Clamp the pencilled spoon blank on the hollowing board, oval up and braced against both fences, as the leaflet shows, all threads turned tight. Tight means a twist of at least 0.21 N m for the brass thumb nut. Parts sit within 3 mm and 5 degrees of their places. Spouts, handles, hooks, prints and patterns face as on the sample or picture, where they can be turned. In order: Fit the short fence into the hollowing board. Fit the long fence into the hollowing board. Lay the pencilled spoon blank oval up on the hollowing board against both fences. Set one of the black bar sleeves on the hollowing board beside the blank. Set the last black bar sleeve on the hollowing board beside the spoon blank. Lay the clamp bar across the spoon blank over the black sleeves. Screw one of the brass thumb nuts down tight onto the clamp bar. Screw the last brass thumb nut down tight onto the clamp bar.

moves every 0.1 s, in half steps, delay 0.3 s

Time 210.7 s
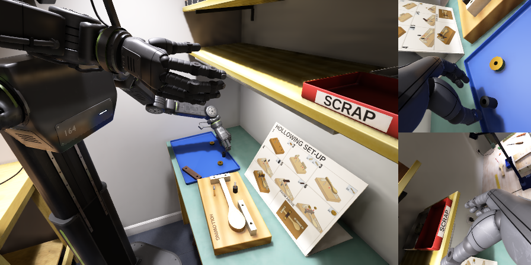C530 R499512330592516535529529409081t513490603i518589604m503590605r489590602l476588586e406481282 L519657485515599507452501588047t512490605i519431606m505431605r491467555l482468550e438585486

hold
hold
L496510501t500497500i500503500m500503500
L496522501499498498500t500495500i500505500m500505500
L496534500
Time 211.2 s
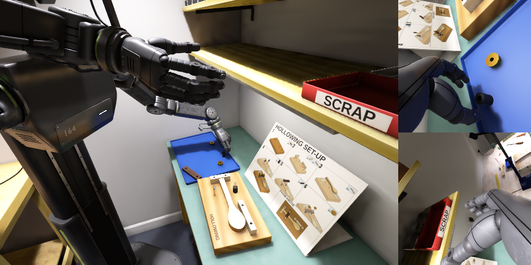C530 R499512330592516535529529409081t513490603i518589604m503590605r489590602l476588586e406481282 L519659486515599508452500588047t512490605i519431606m505431605r491467555l482468550e439585485

L497536499t500495500i500505500m500505500
L497534499502500499500t500496500i500505500m500505500
L497528499t500496500i501506500m500505500
Lt500495500i501506500m500505500
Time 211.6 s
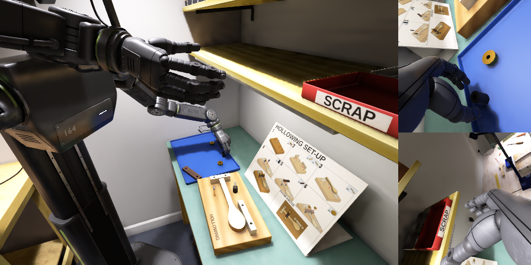C530 R499512330592516535529529409081t513490603i518589604m503590605r489590602l476588586e406481282 L519663486516598508451501587037t513486605i519436606m505436605r491467555l482468550e441587483

Lt500495500i500506500m500505500
Lt500495500i500506500m500505500
Lt500495500i500506500m500505500
Lt500495500i500506500m500505500
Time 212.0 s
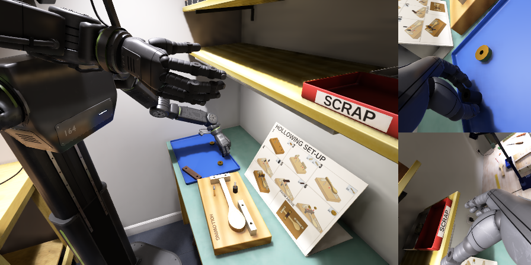C530 R499512330592516535529529409081t513490603i518589604m503590605r489590602l476588586e406481282 L519667486516598509451500587027t513481605i520442606m505442605r491467555l482468550e443587481

Lt500495500i500506500m500505500
L497498499t500499500i500502500m500505500
Lm500505500
Lt500497499i499502499m500501500
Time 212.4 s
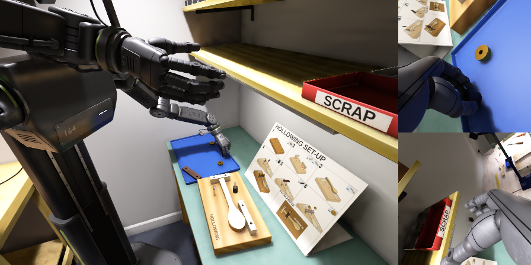C530 R499512330592516535529529409081t513490603i518589604m503590605r489590602l476588586e406481282 L519667486516598509451500587015t512476605i520449606m505448605r491467555l482468550e443587481

Lt501491498i499506499m500501499
Lt501486496i499508498m500503498r500500498l501500498
Lt501487497i499507498
L497496499r500500497
